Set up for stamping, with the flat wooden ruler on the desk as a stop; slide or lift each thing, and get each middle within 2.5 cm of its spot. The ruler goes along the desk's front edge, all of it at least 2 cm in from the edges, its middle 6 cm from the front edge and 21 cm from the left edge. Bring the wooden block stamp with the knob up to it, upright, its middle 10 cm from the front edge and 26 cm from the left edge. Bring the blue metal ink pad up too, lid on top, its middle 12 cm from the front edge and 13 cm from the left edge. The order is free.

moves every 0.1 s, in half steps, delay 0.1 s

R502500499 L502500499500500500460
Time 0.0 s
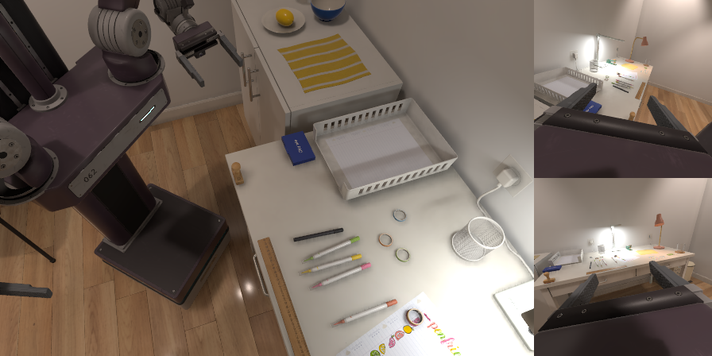C558 R393661271599510495497481402110e333592286 L469649424559522422420503441110e429571478

L514506499503500503460
L533518496509502505460
L555532491514506509460
L577542488520506513466
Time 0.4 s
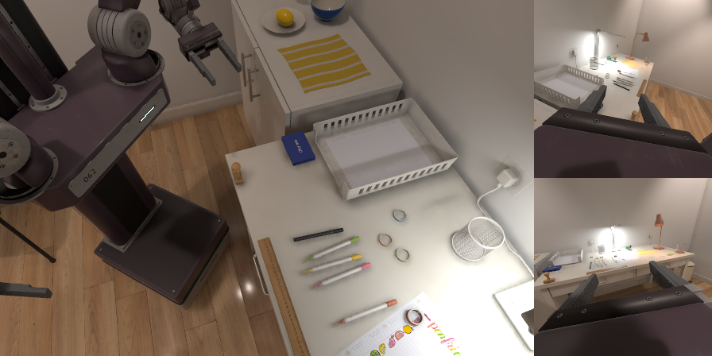C558 R393661271599510495497481402110e333592286 L473652423557526422419504442055e433571476

L588550488523506514500
L592552487526506516500
L592554489526506516500
L592554489526506516500
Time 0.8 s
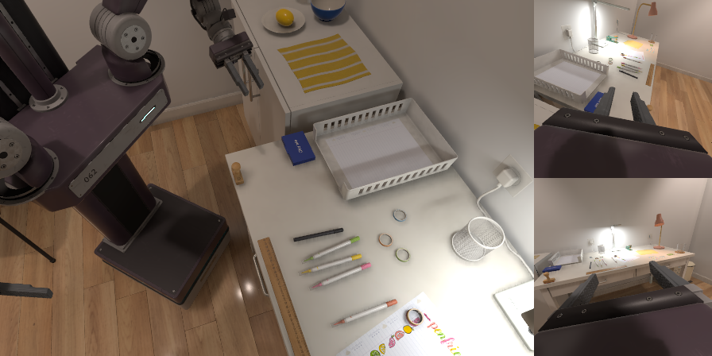C558 R393661271599510495497481402110e333592286 L492663420547545425414504448036e449569465

L587558487527506515500
L579566483527506515500
L569578479527506515500
L558588477527506515500
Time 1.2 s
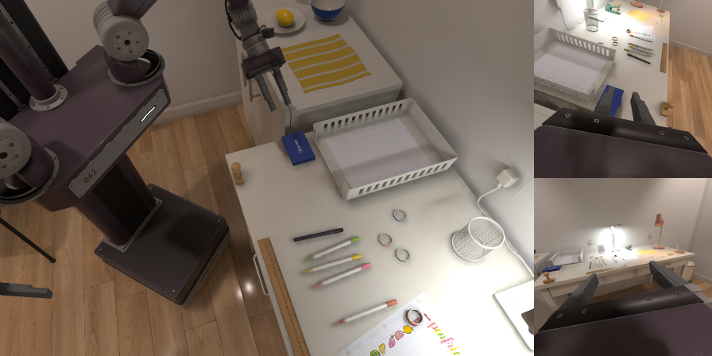C558 R393661271599510495497481402110e333592286 L510677416536564432411503455036e462573453

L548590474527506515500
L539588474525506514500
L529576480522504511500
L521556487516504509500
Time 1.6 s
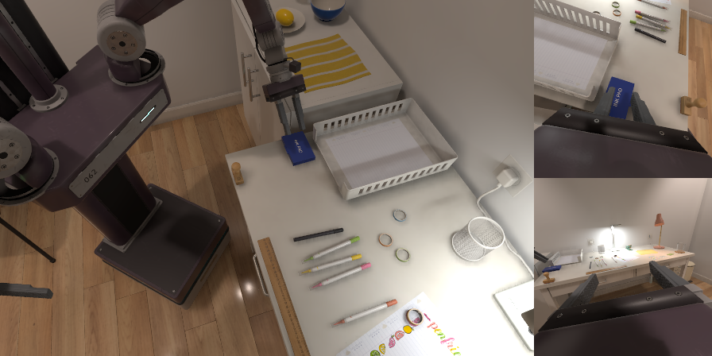C558 R393661271599510495497481402110e333592286 L519696410524579443408500461036e474584443

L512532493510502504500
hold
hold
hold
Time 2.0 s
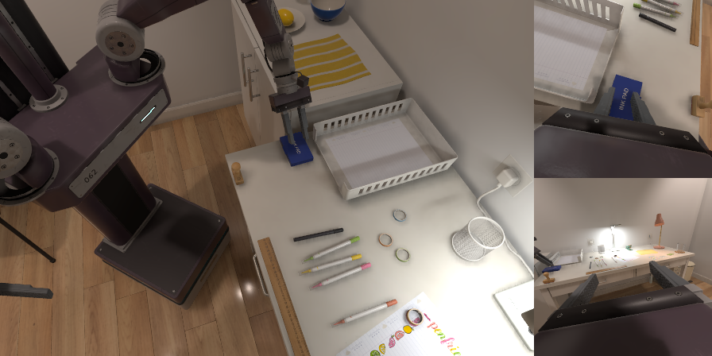C558 R393661271599510495497481402110e333592286 L521702408521583448408500462036e478589438

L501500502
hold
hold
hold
